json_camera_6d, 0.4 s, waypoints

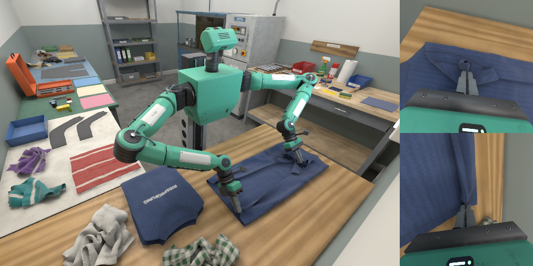R 161 323 767, 35 94 -2, 44 -18 -88, 3. L 559 153 1004, 38 92 -5, -82 31 -48, 3. Base. Camera 1555, 3 -82 -58
{"right": {"position": [0.161, 0.323, 0.767], "rotation": [0.826, -0.301, 0.478, 0.442, -0.183, -0.878], "gripper": 0.003}, "left": {"position": [0.559, 0.153, 1.004], "rotation": [0.424, -0.222, -0.878, -0.822, 0.314, -0.476], "gripper": 0.003}, "base": [0.000, 0.000, 0.000]}

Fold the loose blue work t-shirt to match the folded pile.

{"right": {"position": [0.158, 0.320, 0.772], "rotation": [0.821, -0.313, 0.477, 0.434, -0.198, -0.879], "gripper": 0.001}, "left": {"position": [0.544, 0.136, 1.020], "rotation": [0.420, -0.229, -0.878, -0.822, 0.315, -0.475], "gripper": 0.003}, "base": [0.000, 0.000, 0.000]}
